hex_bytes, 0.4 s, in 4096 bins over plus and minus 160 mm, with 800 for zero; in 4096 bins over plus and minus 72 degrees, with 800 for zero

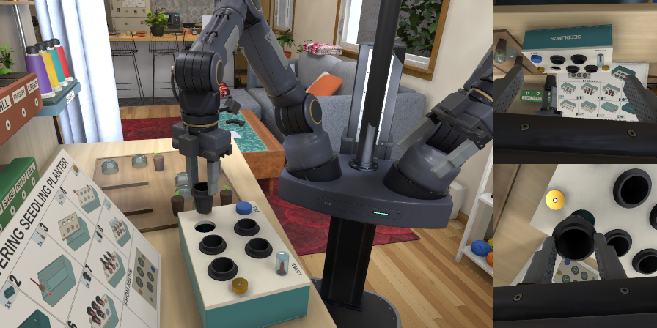R -81 329 626, 0 100 1, 82 1 -58, 40. L 320 241 585, -68 73 -6, 8 0 -100, 110. Base. Camera 1364, 1 41 91, 100 -2 0

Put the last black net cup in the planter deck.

7B08557FB7FA7FE7F9A7E8017FC7FC800800800000800800800
